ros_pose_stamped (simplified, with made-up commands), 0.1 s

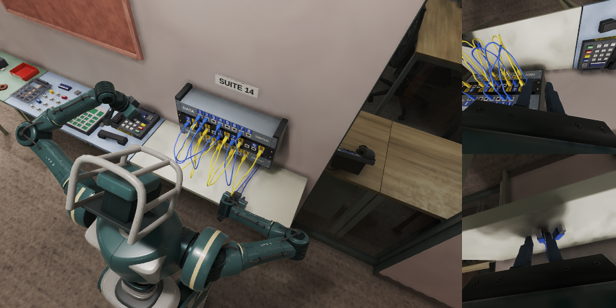R 432 -171 776, 69 -3 -72, 6 100 1, 26. L 412 286 1110, 40 -18 -90, 40 92 0, 26. Base. Camera -128 -345 1929, 54 23 -81, 44 -90 4
right_pose: {position: {x: 0.4321, y: -0.1714, z: 0.7757}, orientation: {x: 0.027, y: 0.928, z: -0.007, w: 0.371}}
right_gripper: {position: 0.0258}
left_pose: {position: {x: 0.4116, y: 0.2863, z: 1.1101}, orientation: {x: 0.198, y: 0.954, z: -0.048, w: 0.219}}
left_gripper: {position: 0.0257}
base: {forward: 0.0000, left: 0.0000, turn_left: 0.000}

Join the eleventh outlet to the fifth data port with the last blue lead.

right_pose: {position: {x: 0.4322, y: -0.1714, z: 0.7747}, orientation: {x: 0.027, y: 0.930, z: -0.007, w: 0.367}}
right_gripper: {position: 0.0000}
left_pose: {position: {x: 0.4118, y: 0.2863, z: 1.1100}, orientation: {x: 0.198, y: 0.954, z: -0.048, w: 0.219}}
